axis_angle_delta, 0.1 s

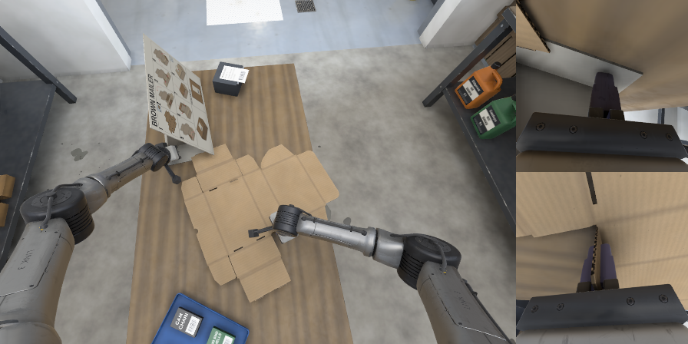R 347 -65 834, 2 3 -100, 88 48 3, 2. L 618 372 822, 48 -2 -87, -31 93 -18, 0. Base. Head 3 68. Camera 218 4 1668, 38 2 -93, 6 -100 0

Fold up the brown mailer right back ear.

right position: -0.6 -0.9 -0.2; rotation: -0.79 0.56 -0.25 1.9; gripper: 0.0
left position: -0.1 0.0 -1.4; rotation: 0.80 -0.58 0.18 1.1; gripper: 0.0
base: 0.0 0.0 0.0
